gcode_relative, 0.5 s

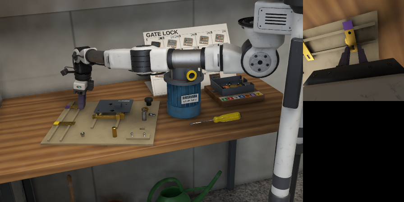R 969 -14 29, 14 6 -99, 41 -91 0, 23. Base. Camera 10 1050 663, 46 -79 -41, -88 -48 -5

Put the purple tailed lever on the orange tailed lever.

G91 G1 X-8.9 Y-10.8 Z65.1 A0.0 B0.0 C0.3 S0.3
